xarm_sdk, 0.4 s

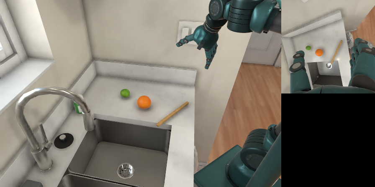R 411 18 1238, 47 -13 -87, -78 -52 -34, 126, tips 0 -76 145, 35 74 147, 12 74 147, -12 74 147, -35 74 147. Camera -124 633 1643, 66 -42 -63, -54 -84 -1
arm.set_servo_cartesian([410.7, 17.8, 1238.1, -158.7, -20.4, -64.0])
arm.set_gripper_position(850)
arm.move_thumb(0.0, -75.7, 144.6)
arm.move_index(34.5, 73.6, 146.8)
arm.move_middle(11.5, 73.6, 146.8)
arm.move_ring(-11.5, 73.6, 146.8)
arm.move_little(-34.5, 73.6, 146.8)

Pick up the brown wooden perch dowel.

arm.set_servo_cartesian([409.3, 26.9, 1225.0, -161.7, -21.4, -57.9])
arm.set_gripper_position(805)
arm.move_thumb(0.0, -68.7, 144.6)
arm.move_index(34.5, 66.6, 146.8)
arm.move_middle(11.5, 66.6, 146.8)
arm.move_ring(-11.5, 66.6, 146.8)
arm.move_little(-34.5, 66.6, 146.8)
